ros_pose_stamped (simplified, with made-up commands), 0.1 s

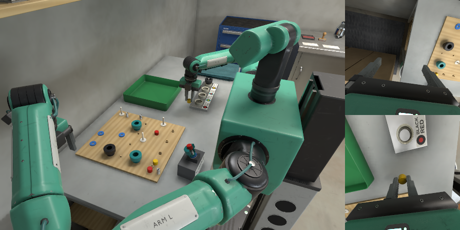R 380 -382 110, -1 1 -100, -100 6 1, 22. L 570 340 278, 1 0 -100, 0 -100 0, 110. Camera 118 619 767, 27 -75 -60, -94 -35 2
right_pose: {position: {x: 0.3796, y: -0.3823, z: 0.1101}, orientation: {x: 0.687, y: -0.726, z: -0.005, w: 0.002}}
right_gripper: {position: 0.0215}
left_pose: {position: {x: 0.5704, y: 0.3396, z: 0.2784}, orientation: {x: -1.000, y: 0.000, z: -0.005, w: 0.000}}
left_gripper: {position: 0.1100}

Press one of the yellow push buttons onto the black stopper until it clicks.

right_pose: {position: {x: 0.3740, y: -0.4399, z: 0.1093}, orientation: {x: 0.687, y: -0.727, z: -0.003, w: 0.004}}
right_gripper: {position: 0.0102}
left_pose: {position: {x: 0.5704, y: 0.3396, z: 0.2783}, orientation: {x: -1.000, y: 0.000, z: -0.005, w: 0.001}}
